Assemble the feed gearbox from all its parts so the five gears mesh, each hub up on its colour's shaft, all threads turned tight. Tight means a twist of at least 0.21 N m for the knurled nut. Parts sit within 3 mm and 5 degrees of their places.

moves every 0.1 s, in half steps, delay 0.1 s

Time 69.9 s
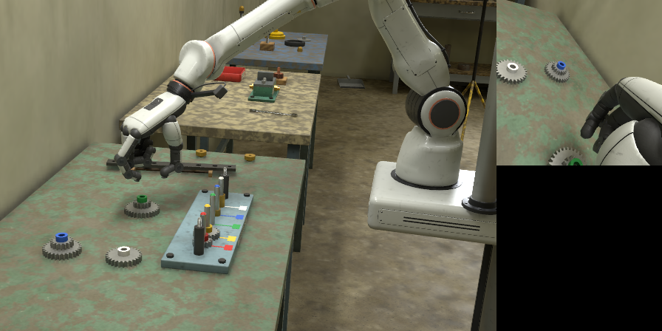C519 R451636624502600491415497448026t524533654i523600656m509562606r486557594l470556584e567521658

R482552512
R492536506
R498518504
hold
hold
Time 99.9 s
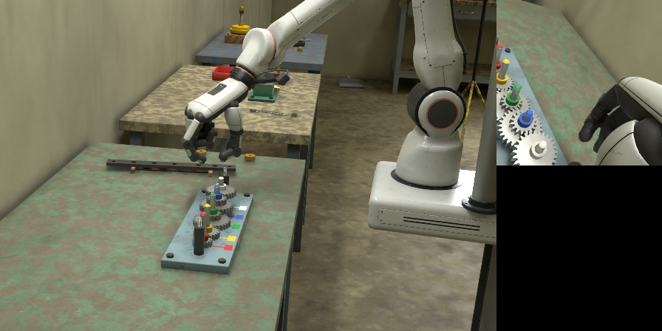C519 R485628639500600492412496452017t524539654i524594657m509562604r486558590l469556581e597508663

Rl500500502
Rr500499502l500500502
hold
Rl501499501
Rt500497505i500504506m499500506
Rt500482518i497523519m498502528
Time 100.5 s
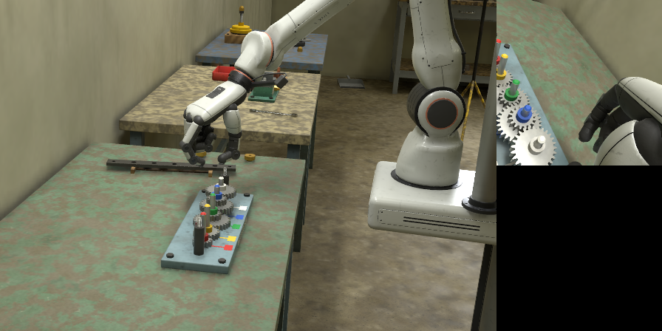C519 R485630640500600493412497452017t524539654i524594657m509562605r486557594l470556584e596509663

Rt499462522i504541521m497531559
Rt501455515i506542513m498577564
Rt498453508i506528503m501575543
Rt494454501i507514498m502550513
Rt495448496i505506498m503524500
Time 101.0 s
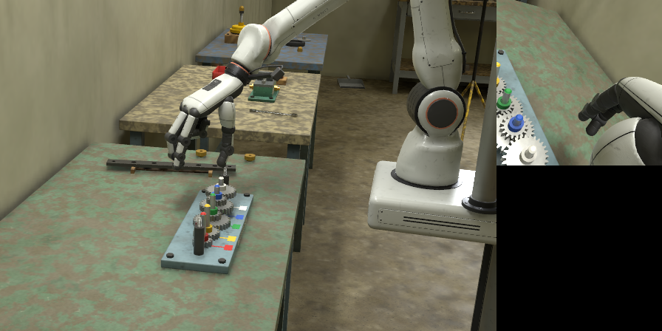C519 R482626639500600492412497453086t528532679i529645678m507633678r486557594l470555584e596508663

Rt493440491
Rt493433487
Rt492427483m500502500
Rt492423480
Rt494421479
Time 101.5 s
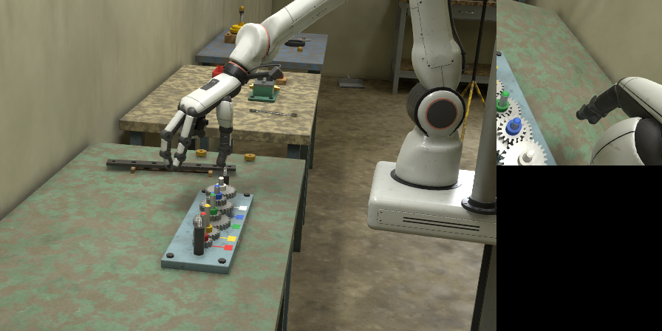C519 R481626639500600492411496454097t527528680i533642679m509649678r486557594l470555584e596508663

R532536510t494423478
Rt493424478
hold
Rt493435485i501504499m500499500
R532528516502492500500t494467495i501498499m500493500
